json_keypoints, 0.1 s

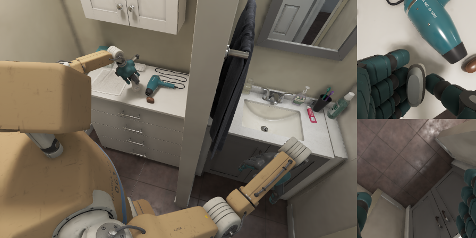R 653 -231 1086, -3 5 -100, 6 100 5, 143, tips 0 -87 181, 43 82 184, 14 82 184, -14 82 184, -43 82 184. L 447 746 988, 35 11 -93, 18 -98 -5, 20, tips 0 25 180, 43 -21 184, 14 -21 184, -14 -21 184, -43 -21 184. Camera 139 -339 1916, 34 53 -78, 87 -49 5
{"right": {"points": [655.9, -237.5, 1205.5, 647.6, -312.3, 1081.4, 657.7, -149.4, 1090.1], "thumb": [0.0, -86.9, 181.4], "index": [42.7, 82.3, 184.0], "middle": [14.2, 82.3, 184.0], "ring": [-14.2, 82.3, 184.0], "little": [-42.7, 82.3, 184.0]}, "left": {"points": [404.5, 731.8, 1099.0, 450.6, 725.8, 986.6, 443.2, 765.2, 988.6], "thumb": [0.0, 25.2, 179.5], "index": [42.7, -20.8, 183.6], "middle": [14.2, -20.8, 183.6], "ring": [-14.2, -20.8, 183.6], "little": [-42.7, -20.7, 183.5]}}

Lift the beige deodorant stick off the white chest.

{"right": {"points": [646.3, -235.4, 1173.9, 627.6, -289.6, 1045.5, 648.7, -146.0, 1065.4], "thumb": [0.0, -77.9, 180.4], "index": [42.7, 71.3, 184.0], "middle": [14.2, 71.3, 184.0], "ring": [-14.2, 71.3, 184.0], "little": [-42.7, 71.3, 184.0]}, "left": {"points": [391.4, 685.7, 1104.2, 433.8, 683.3, 991.2, 427.9, 707.8, 991.3], "thumb": [0.0, 2.4, 170.3], "index": [42.7, -9.0, 179.6], "middle": [14.2, -9.0, 179.6], "ring": [-14.2, -9.0, 179.6], "little": [-42.7, -8.9, 179.6]}}
